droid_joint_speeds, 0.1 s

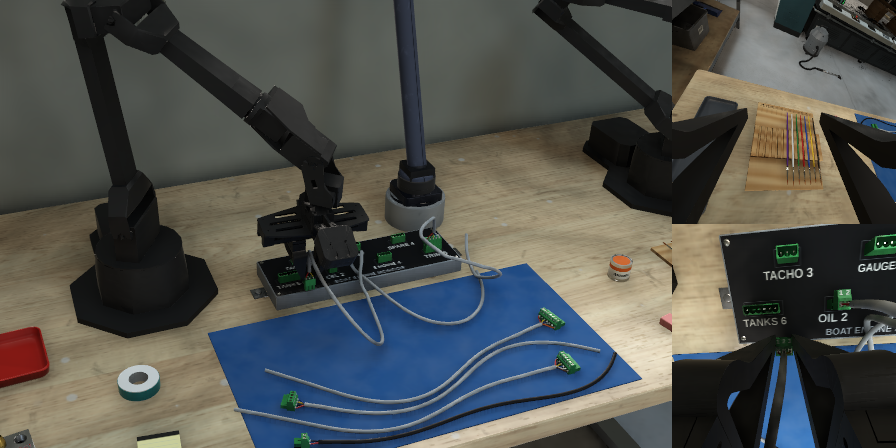R joints 59 -7 134 7 58 56, 169 -249 50, -13 -2 -99, 1 100 -2, 14. L joints -46 -56 153 56 61 123, 282 487 193, 81 -20 -55, -3 -95 31, 66. Camera 1178 -603 785, -80 31 -52, 36 93 1

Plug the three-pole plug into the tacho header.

[0.40, -0.29, 0.03, 0.01, 0.13, 0.40, 0.94, 0.00, 0.00, 0.00, 0.00, 0.00, 0.00, 0.00]
